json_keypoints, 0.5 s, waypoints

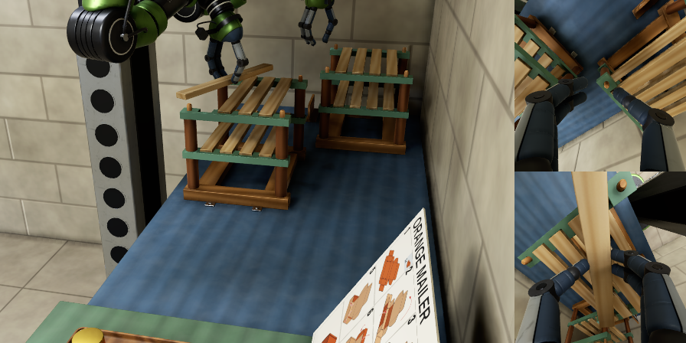R 200 -91 307, 2 1 -100, -87 49 -1, 26, tips 0 -23 145, 12 21 147, -12 21 146. L 382 261 332, -1 0 -100, 72 70 0, 35, tips 0 27 146, 12 -25 146, -12 -26 147. Base. Camera 539 -1405 688, -18 89 -43, 98 20 0
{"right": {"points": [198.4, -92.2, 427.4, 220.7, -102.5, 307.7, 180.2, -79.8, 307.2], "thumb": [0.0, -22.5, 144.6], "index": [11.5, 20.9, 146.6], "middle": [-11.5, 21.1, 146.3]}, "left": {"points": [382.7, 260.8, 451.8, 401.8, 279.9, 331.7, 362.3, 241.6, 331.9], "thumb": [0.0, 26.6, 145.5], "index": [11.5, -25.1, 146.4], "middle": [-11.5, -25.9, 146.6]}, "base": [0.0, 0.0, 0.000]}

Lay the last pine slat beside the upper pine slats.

{"right": {"points": [164.1, -6.8, 387.4, 176.9, -6.3, 267.0, 145.0, -5.7, 267.9], "thumb": [0.0, -7.8, 139.5], "index": [11.5, 7.8, 141.9], "middle": [-11.5, 8.0, 142.1]}, "left": {"points": [382.9, 261.6, 451.5, 401.9, 280.5, 331.4, 362.6, 242.5, 331.6], "thumb": [0.0, 26.5, 145.6], "index": [11.5, -25.3, 146.3], "middle": [-11.5, -25.2, 146.5]}}
